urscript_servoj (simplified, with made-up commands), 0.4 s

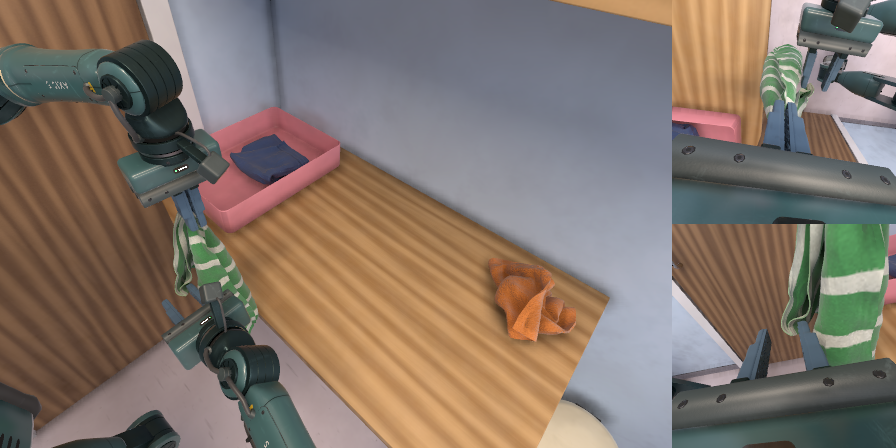R joints 71 43 -88 120 -64 18 -45, 361 60 954, 0 96 -27, 100 0 -1, 33. L joints 119 22 -91 90 -63 100 -24, 427 57 1099, 0 1 -100, -100 7 0, 3. Torso joints 331. Base. Camera 303 -340 1475, 50 47 -72, 70 -72 2
right: servoj([1.2444, 0.7580, -1.5386, 2.1011, -1.1098, 0.3180, -0.7936])
right: rq_move(178)
left: servoj([2.0687, 0.3811, -1.5810, 1.5639, -1.1082, 1.7489, -0.4227])
left: rq_move(249)
set_torso([0.331])
set_base([0.000, 0.000, 0.0000])

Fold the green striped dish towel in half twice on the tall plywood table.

right: servoj([1.2536, 0.7382, -1.5545, 2.0916, -1.1253, 0.3029, -0.7770])
left: rq_move(255)
